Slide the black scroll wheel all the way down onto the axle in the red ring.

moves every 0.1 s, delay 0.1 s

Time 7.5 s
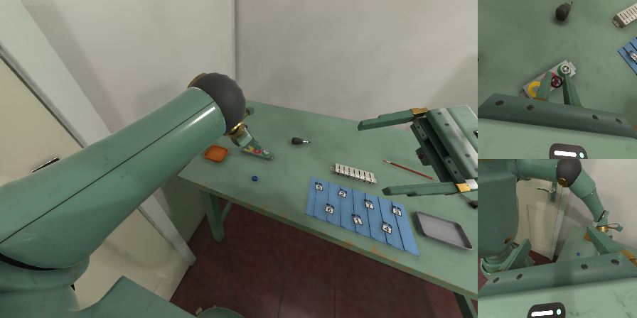C544 R557543300404527508497463593110e613578242 L520607383563573524536500407023e491526309

hold
L500501501
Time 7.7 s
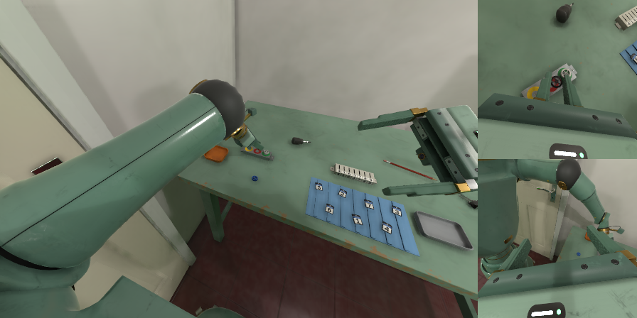C544 R557543300404527508497463593110e613578242 L522609384563573525537500407023e491529309

L500500500500500500500
L500500499
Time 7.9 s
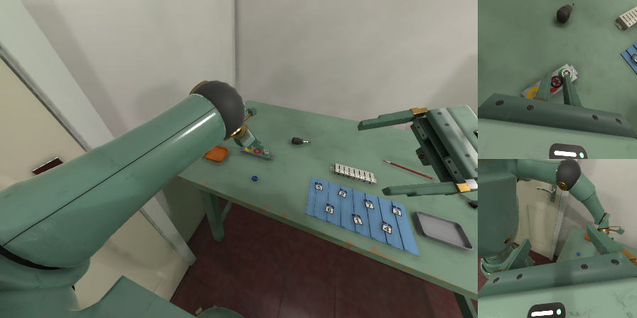C544 R557543300404527508497463593110e613578242 L522609384563573525537500407023e491529310

hold
hold
hold
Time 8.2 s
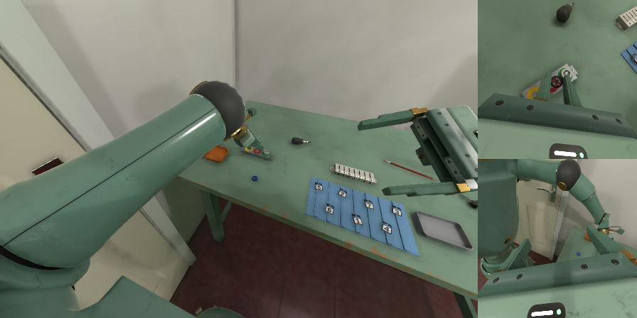C544 R557543300404527508497463593110e613578242 L522609384563573525537500407023e491529309

L499499499
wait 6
L497499503
L495499506
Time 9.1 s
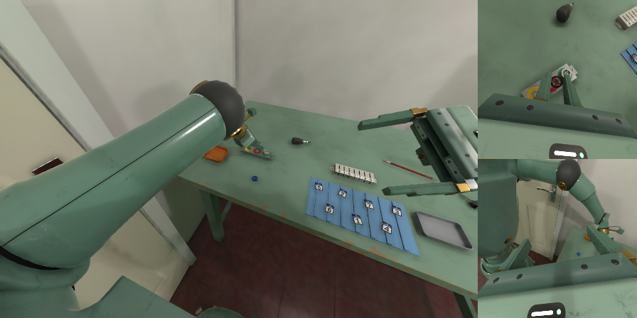C544 R557543300404527508497463593110e613578242 L522609384563573525537500407023e491529309

hold
L498499501
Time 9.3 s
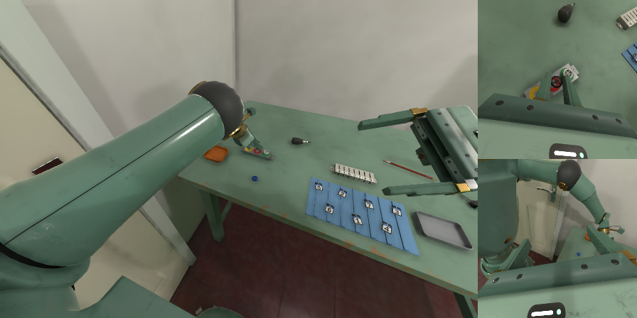C544 R557543300404527508497463593110e613578242 L521609385563573525537500407023e490530310

hold
hold
